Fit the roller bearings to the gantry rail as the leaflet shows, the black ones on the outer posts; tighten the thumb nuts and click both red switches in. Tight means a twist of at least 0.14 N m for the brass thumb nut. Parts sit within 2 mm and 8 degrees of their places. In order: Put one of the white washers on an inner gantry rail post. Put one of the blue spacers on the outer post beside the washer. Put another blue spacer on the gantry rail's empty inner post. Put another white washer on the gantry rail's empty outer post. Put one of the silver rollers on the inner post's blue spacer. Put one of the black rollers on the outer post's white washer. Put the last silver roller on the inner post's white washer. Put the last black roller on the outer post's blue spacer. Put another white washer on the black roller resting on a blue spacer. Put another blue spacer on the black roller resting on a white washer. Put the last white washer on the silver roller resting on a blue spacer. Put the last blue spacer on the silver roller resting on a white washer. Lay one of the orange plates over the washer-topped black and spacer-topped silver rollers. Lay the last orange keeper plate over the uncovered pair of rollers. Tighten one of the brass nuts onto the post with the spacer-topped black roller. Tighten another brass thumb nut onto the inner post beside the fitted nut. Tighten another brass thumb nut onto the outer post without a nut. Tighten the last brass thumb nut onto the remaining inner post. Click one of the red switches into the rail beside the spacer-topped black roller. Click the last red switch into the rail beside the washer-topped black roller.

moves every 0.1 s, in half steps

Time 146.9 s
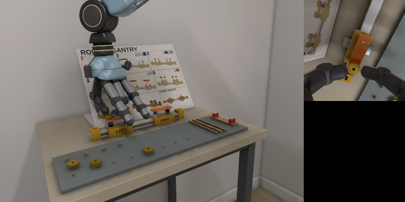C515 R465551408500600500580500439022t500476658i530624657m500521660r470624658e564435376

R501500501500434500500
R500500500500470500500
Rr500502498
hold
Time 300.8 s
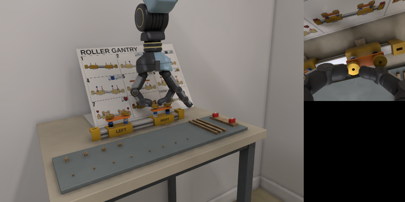C515 R500552428500600499599500511017t500477658i530615665m500518660r470608670e550418347

R501500499503596500500i500492505
R501500499501594501500i500492505r500501499
R501500499500592500500i500492505
R500500500500592500500i500492505
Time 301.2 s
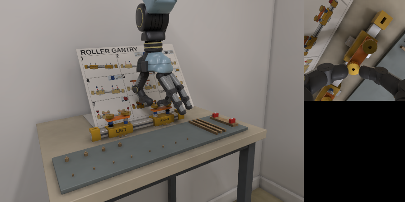C515 R500552427499600500583500444017t500478658i530605671m500518660r470608670e545421341

R499500499500592500500r500497502
R500500500500566500500r500495503
R500500500500528500500
hold
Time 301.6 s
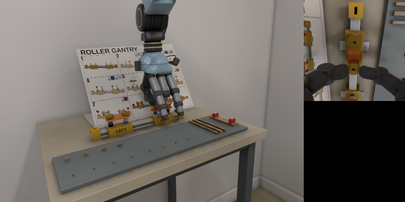C515 R500552427499600500548500413017t500478658i530600675m500518660r470604672e542424337

Rr500498501
Rt500505498m500492497r500498501
R500500500501496499500t500502499m500497499r500499500
R500500500500490500500t500499500m500501500r500501499
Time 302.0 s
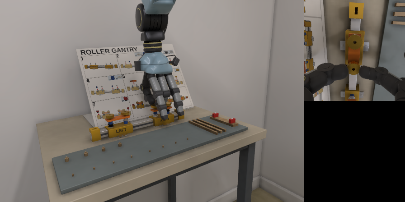C515 R499552427500600500550500414017t500478658i530599675m500518660r470602673e542424337

R500500500500464500500r500502499
R501500501500432500500t500499500
R501500501499412499500t500497500i500507496m500503500r500506496
R501500501499406499500t500498500i500514491m500503500r500513491
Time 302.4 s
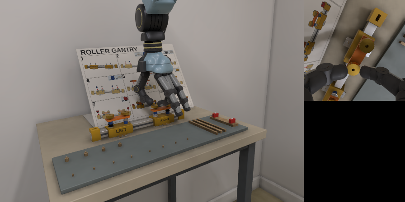C515 R500552428500600500586500449021t500476658i530603673m500520660r470607671e544422340

R500498500500404500500t500499500i500514491r500515490
R500498500500404500500i500514490r500513490
R500500500500404500500i500512490r500508493
R497500503499404501500i500509492r500505495
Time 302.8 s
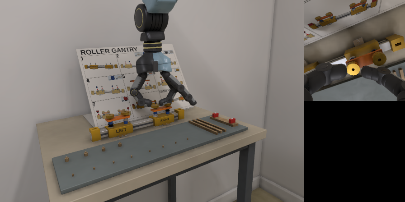C515 R499552428500600500598500518023t500475658i530620661m500521660r470622659e549418346

R499498501497404500500i500506495
R500498500499406499500t500501500r500502498
R497500500500406500500
R497500500499414501500e529488533
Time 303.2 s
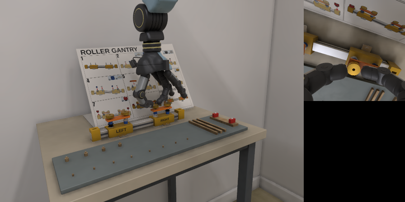C515 R499552428500600500564500577022t500476658i530625657m500522660r470624657e554416352

R499498501499448501500
R501498501500482500500
hold
hold
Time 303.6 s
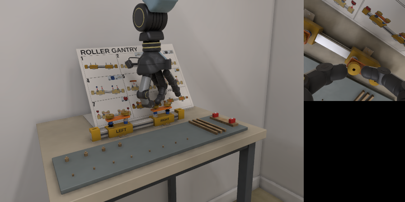C515 R499551428500600500551500586022t500476658i530625657m500522660r470624657e557415355

R501500501500504500500t500502500m500498500
R500500500500506500500t500505500m500495500
R499500499500514500500m500495500
R500500500500528500500t500499500m500495500
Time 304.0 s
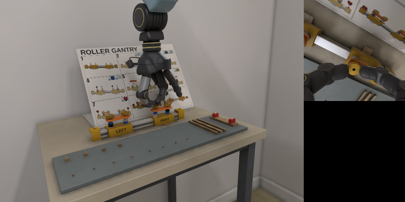C515 R499551428500600500557500582017t500478659i530625657m500518661r470624657e556415355

R503500500500556500500t500500499m500498499
R501502499500582500500t500503497i500497502m500496497r500499502
R501500499501594501500t500506497i500493506m500494496r500496504
R501500499501596501500i500493506m500493496r500493506
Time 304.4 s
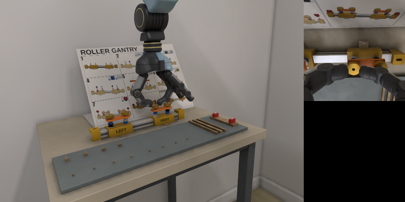C515 R499552428499600500593501536017t500478658i530620661m500518660r470622659e552416350

R501500499500598500500i500492506m500492496r500493506
R501500499501598499500i500492506r500492506
R501500499501596499500i500492506r500492506
R501500499500594500500i500492505r500492506
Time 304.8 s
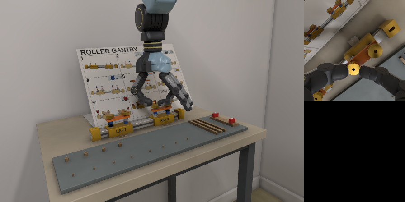C515 R500552428500600500594500465017t500478658i530611668m500518660r470612667e547419343

R501500499500592500500i500492505r500492505
R501500499500592500500i500493504r500492505
R501498499500590500500i500492504r500493504
R500498500500562500500r500493504
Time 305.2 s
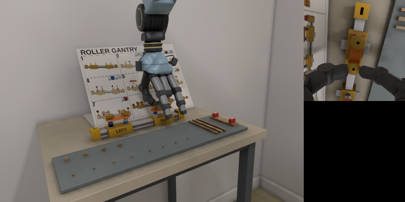C515 R500552427499600500553500415017t500478658i530601674m500518660r470603672e542423338

R500500500501526499500t500506497i500495503
Ri500495502r500496502
hold
Rt500505498i500499500m500493497
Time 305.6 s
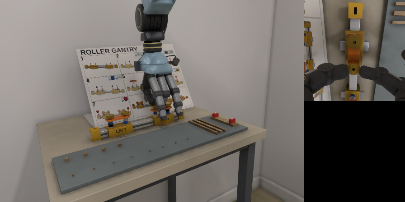C515 R499552427500600500548500412017t500478658i530595676m500518660r470599675e541424337

R500498500500494500500t500502499i500502499m500497499
R500500500500488500500t500499500i500503499m500501500r500501500
R501500501500460500500
R501500501500430500500m500501500
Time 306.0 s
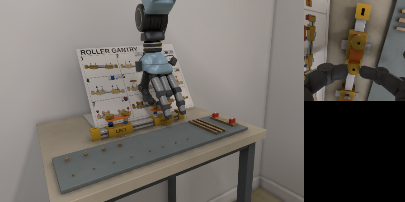C515 R500552427500600500560500420018t500477658i530598675m500519660r470600675e542423338

R500500500499410499500t500497500i500506497m500503500r500506496
R501500499499406499500t500498500i500515491r500512492
R500498500499404501500i500516490r500518488
R500498503499404501500i500516489r500516489
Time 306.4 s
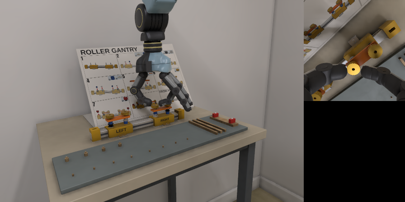C515 R500552428500600500599500484022t500476658i530613666m500521660r470615665e547419343

R499500501499404499500i500513491r500512491
R497500500500404500500i500509493r500507494
R499498501500404500500t500501500
R501498501500406500500i500502498
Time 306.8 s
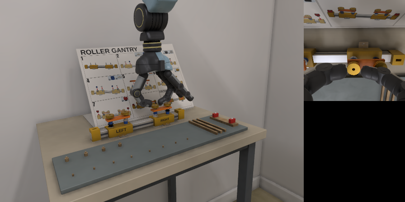C515 R499552428500600500585500552022t500476658i530624658m500521660r470623659e552416350

R497500500497406500500r500502498
R497500500497416500500
R499498501500452500500i500502498
R500500500501484501500r500503497
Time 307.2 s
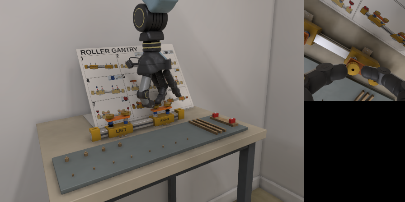C515 R499552428500600500551500586022t500476658i530623659m500521660r470622659e556415355

Ri500503497
hold
Rt500503500i500502498m500497500r500502498
R500498500499504499500t500505500m500495500
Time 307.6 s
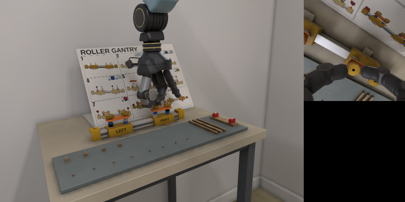C515 R499552428500600500551500586019t500477658i530622660m500520660r470622660e556415355

R500498500500508500500m500495500
R500500500500518500500t500500499m500495500r500503497
R503500500500532500500t500501498m500497498
R501502499500560500500t500503497i500501499m500495497r500501499
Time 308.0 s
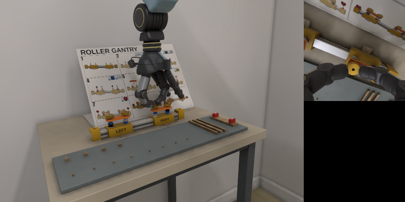C515 R499552428500600500566500575017t500477659i530621660m500518660r470621661e555415354

R501500499500586500500t500506497i500496503m500493496r500497503
R501500499500596500500i500493506r500493505
R501500499500598500500i500492506m500492496r500492506
R503500497501598499500t500506497i500495504r500492506
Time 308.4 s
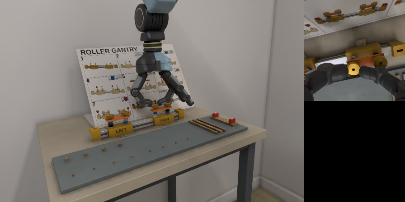C515 R499552428500600499599500514017t500478659i530612667m500518660r470613666e550418348

R503500497501596499500i500496503r500492505
R501500499503594500500i500496503
R501500499501594501500
R500500497500594500500i500498501r500494503
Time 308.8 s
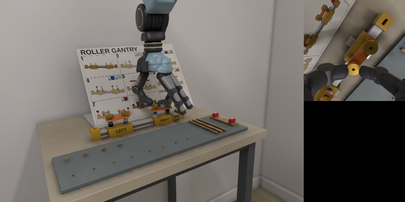C515 R500552428499600500584501446017t500478659i530608670m500518660r470606671e545421341

R500500497500592500500r500493504
R500500497500586500500
R499500499500554500500r500495502
hold
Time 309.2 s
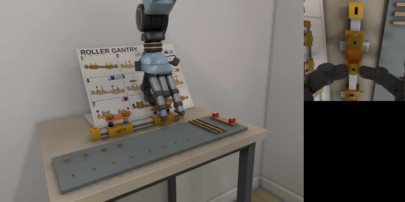C515 R500552427499600500549500413017t500478659i530603673m500518660r470597675e542424337

R500500500500502500500r500497501
hold
Rt500505498i500504498m500494497
R500500500500494500500t500502499i500501499m500498499
R500500500500484500500t500499500i500499500m500501500r500501500
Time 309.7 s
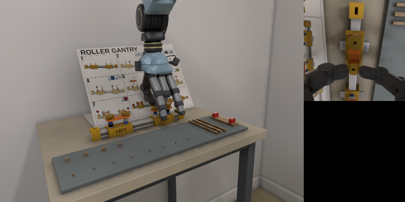C515 R500552427499600500551500414017t500478659i530604673m500518660r470596676e542424337

R500500500501454499500i500499501
R500500500501424499500t500498500m500501500
R501500501499410499500t500497500i500505497m500503500r500506497
R501500501499408499500t500498500i500511493m500503500r500514492
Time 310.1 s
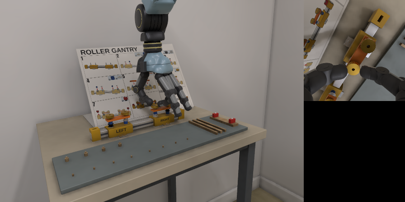C515 R500552428500600500588500453021t500476658i530606672m500520660r470600674e544422340

R500498500499408501500t500499500i500515489r500519488
R500498500499406501500i500514489r500516489
R501500501500404500500t500501500i500510492r500513490
R497500503500404500500i500506495r500509493
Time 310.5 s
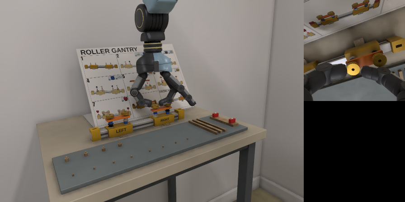C515 R499552428500600500598500521022t500476658i530622659m500522660r470620661e549418346

R497498500499406499500i500503497
R500498500499406499500r500502498
R499500501499404501500i500502498
R497500500499418501500i500505496r500501499
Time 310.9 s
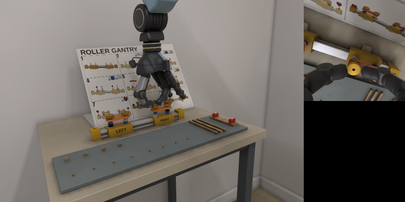C515 R499552428500600500567500574022t500476658i530621660m500522660r470622660e554416353

R499498501500456500500r500503497
R500498500500488500500i500502498r500505496
R499500499
Rr500503497
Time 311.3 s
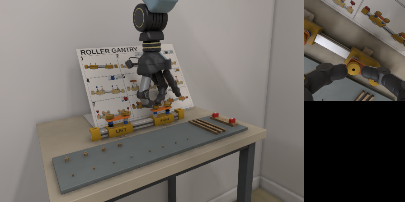C515 R499552428500600500551500586022t500476658i530625657m500522660r470625657e556415354

Rt500503500m500497500
R500500500500504500500t500505500m500494500
R501500499500508500500
R500500500500516500500t500500499m500494499
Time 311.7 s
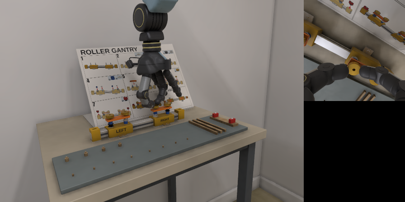C515 R499552428500600500555500584017t500478659i530624657m500518661r470625656e556415354

R503500500500534500500t500501498m500497498r500499501
R503500500500564500500t500503497i500495504m500494496r500495505
R501500499500588500500t500506497i500493506m500492496r500493506e481508477
R501500499500596500500i500492506r500493506
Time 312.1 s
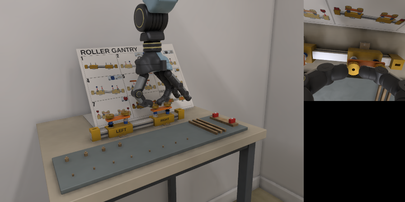C515 R499552428500600499588500547017t500478658i530619661m500518660r470620661e553416351

R501500499501598499500i500492506m500492496r500492506
R501500499501598499500i500492506r500492506
R500500497503596500500i500492505r500492506
R501500499501594501500i500492505r500492505
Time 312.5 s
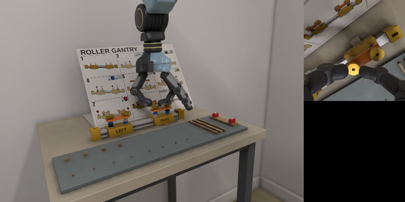C515 R500552428500600500597500477017t500478659i530609669m500518661r470611668e548419344

R500500497500594500500i500492505r500492505
R500500497500594500500i500492505r500493504
R500500497500592500500i500492505r500493504
R499500499500582500500
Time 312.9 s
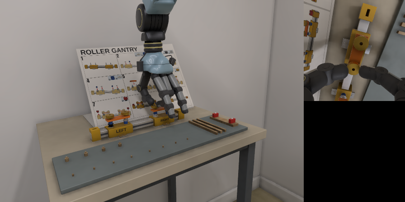C515 R500552427499600500561500421017t500478659i530600674m500518661r470602674e543423339

R500500500500550500500
R500500500501518499500r500497501
hold
hold
